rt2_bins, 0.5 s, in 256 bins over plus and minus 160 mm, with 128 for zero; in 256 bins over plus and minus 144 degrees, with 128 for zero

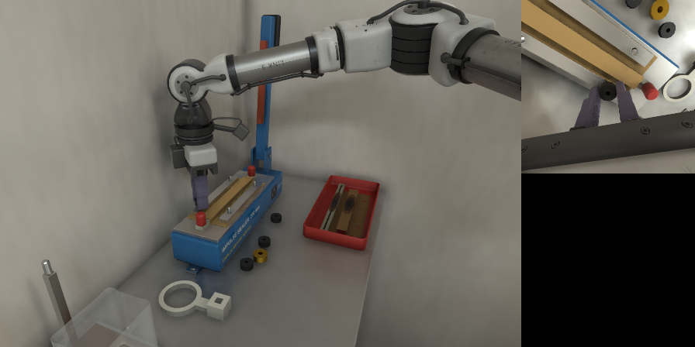R 838 75 97, 0 0 -100, -93 38 0, 24. Base. Camera 345 405 428, 64 -64 -43, -71 -71 0

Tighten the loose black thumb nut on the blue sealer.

0 128 128 128 128 128 125 177 128 128 128
